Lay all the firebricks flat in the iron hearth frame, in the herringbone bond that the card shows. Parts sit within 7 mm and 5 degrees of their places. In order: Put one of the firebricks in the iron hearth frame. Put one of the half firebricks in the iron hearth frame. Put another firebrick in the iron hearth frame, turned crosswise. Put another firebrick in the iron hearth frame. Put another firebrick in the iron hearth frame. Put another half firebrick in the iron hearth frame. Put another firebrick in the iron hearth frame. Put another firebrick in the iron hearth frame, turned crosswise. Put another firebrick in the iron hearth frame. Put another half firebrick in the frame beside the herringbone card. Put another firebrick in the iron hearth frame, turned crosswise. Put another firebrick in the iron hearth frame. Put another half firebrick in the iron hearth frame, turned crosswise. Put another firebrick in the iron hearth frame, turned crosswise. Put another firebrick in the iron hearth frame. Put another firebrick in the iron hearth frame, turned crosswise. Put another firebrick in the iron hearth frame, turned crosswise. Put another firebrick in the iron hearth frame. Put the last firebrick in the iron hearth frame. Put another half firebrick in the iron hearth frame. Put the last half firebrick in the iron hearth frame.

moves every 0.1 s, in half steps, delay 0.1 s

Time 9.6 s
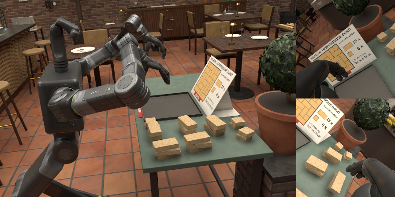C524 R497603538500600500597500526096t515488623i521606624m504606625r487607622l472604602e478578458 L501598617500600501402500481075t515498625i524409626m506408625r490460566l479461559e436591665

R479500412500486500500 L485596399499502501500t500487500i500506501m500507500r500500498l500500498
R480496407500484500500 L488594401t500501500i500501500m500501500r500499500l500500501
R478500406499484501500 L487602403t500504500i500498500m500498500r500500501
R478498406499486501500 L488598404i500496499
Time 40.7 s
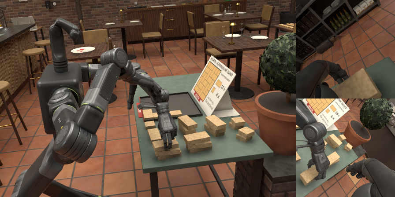C524 R486603488500600500586500551096t515488623i521606624m504606625r487607622l472604602e438597415 L506672520500600500477500597051t515486624i524421625m506420625r490460562l479460556e467613613

L497468527m499517496l500499498
L498456558500502500500r500499497l500500498e492472550
L499452595e482472581
L497462626500504500500r500499498l500499498e471484599
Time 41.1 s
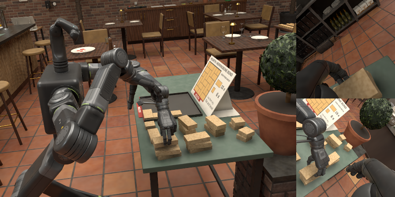C524 R486603488500600500586500551096t515488623i521606624m504606625r487607622l472604602e438597415 L506667528500600500478500598051t515487625i524421625m506421626r490459559l479459554e466609623

L498472637500504500500e461494603
L496482639499506501500e452500601
L495490637r500499499l500500499e448506594
L495494640501504501500e443508587
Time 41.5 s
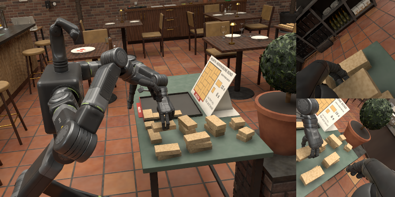C524 R486603489500600500586500552096t515488623i521606624m504606625r487607622l472604602e438597415 L506663551501600500480500598051t516487625i524421625m506421626r490459557l478458552e459608639

L496496639501504501500e440508578
L496500642500504500500t502469493r499499499e443508570
L498502640500504500500e441510563
L496506642500504500500e444508554
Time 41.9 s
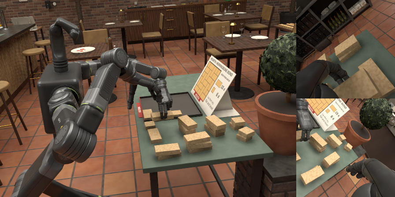C524 R486603488500600500586500551096t515488623i521606624m504606625r487607622l472604602e438597415 L506663579500600500483500598051t516487625i524421625m506421626r490458556l478459551e448610655

L498506640500506500500e446508546
L496512639e453508538
L498516640501504501500e457506531
L497520635501504501500e465508522
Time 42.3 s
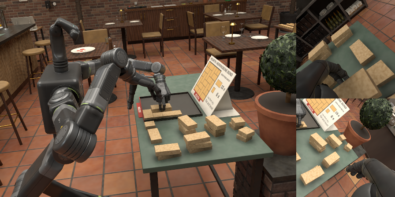C524 R486603489500600500586500551096t515488623i521606624m504606625r487607622l472604602e438597415 L505665607500600500486500599051t515487625i524421625m506421626r489457556l478459551e437612665

L497526635501504501500e475510515
L497532615500504500500e483512509
L498534581
L499528545
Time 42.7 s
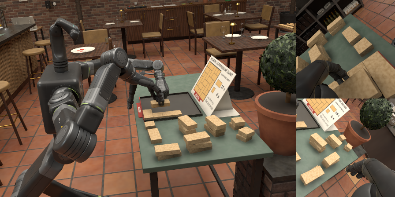C524 R486603489500600500586500551096t515488623i521606624m504606625r487607622l472604602e438597415 L505672634500600499489501599051t515487625i524421625m506421626r489457556l478459551e431615669

L499514518
hold
hold
hold
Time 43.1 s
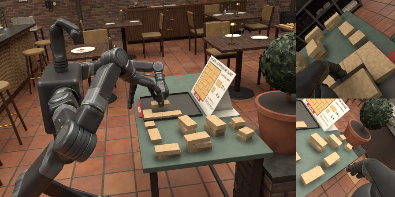C524 R486603489500600500586500551096t515488623i521606624m504606625r487607622l472604602e438597415 L505675639500600500489500599051t515487625i524421625m506421626r489457556l478459551e431616669

hold
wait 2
L499494499
hold
hold
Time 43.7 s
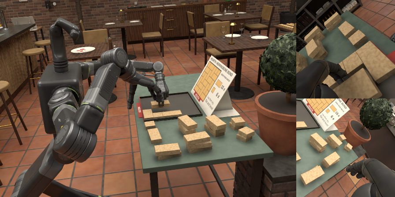C524 R486603489500600500586500551096t515488623i521606624m504606625r487607622l472604602e438597415 L505675638500600500489500599051t515487625i524421625m506421626r489457556l478459551e431616669

Lt501468493
hold
hold
L501498499
L503500497500502500500
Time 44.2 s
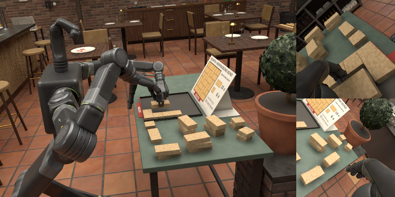C524 R486603489500600500586500551096t515488623i521606624m504606625r487607622l472604602e438597415 L505675638500600500489500599051t515487625i524421625m506421626r489457556l478459551e431616669

L503514497
L500526497
L496532499
L494526500
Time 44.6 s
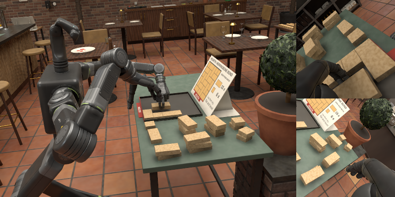C524 R486603489500600500586500551096t515488623i521606624m504606625r487607622l472604602e438597415 L506679638500600500490500599051t515487625i524421625m506421626r489457556l478459551e432617668

L494520500501500499500
L493512499
L493506499
L496502502
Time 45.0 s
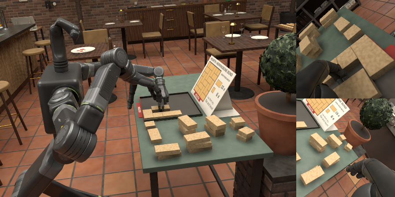C524 R486603489500600500586500551096t515488623i521606624m504606625r487607622l472604602e438597415 L505683638500600500490500599051t515487625i524421625m506421626r489457556l478459551e432620668

L497500500
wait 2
L499500499t501484498i499508499m500508498
Lt501500500i500500501m500501500
Lt500501500i500499500m500499500
L499498501497500500500t500501500i500498500m500498500
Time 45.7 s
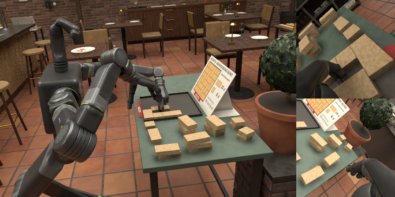C524 R485603489500600500586500551096t515488623i521606624m504606625r487607622l472604602e438597415 L505684638500600500490500599053t515489625i524421626m506421626r489457556l478459551e432620668

L499494504487500499500t500501500i500498500m500498500
L497488506476500497500t500502500i500497500m500497500
L497484506470500497500t500505500i500495500m500495500r500501502l500501501
L499486504470500497500t500503500r500502506l501502505
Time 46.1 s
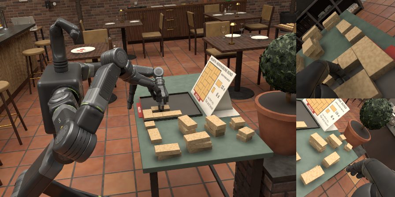C524 R486603489500600500586500551096t515488623i521606624m504606625r487607622l472604602e438597415 L505683638501599490490510599059t515491625i524418626m506418626r489457556l478459551e431622668

L500492494480500498500t500501500r500500505l500501504
L501496482r500501503l501501503e501500499
L502498472t500499500r500500502l500500502
L502498469t501497500r500500502
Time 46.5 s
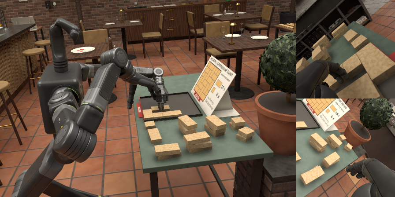C524 R485603489500600500586500551096t515488623i521606624m504606625r487607622l472604602e438597415 L505681636503598478490522597065t515495625i524414626m506414626r490459561l478460556e431623667

L502498469r500500502l500500502
L502498472r500500502
L502498477t500497500r500500502l501500502
L501498484r500500502
